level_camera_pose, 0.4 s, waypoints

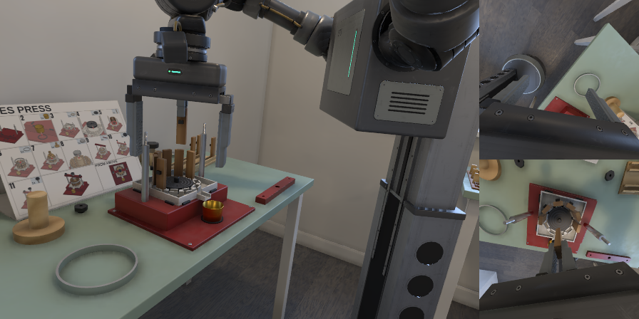R -145 127 877, 1 100 1, 11 -1 99, 11. L -74 117 429, 0 100 0, -99 0 15, 110. Base. Camera 1174, 2 27 96, 100 -9 0
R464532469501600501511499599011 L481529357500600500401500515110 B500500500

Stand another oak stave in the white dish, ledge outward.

R463547456500600500493500600000
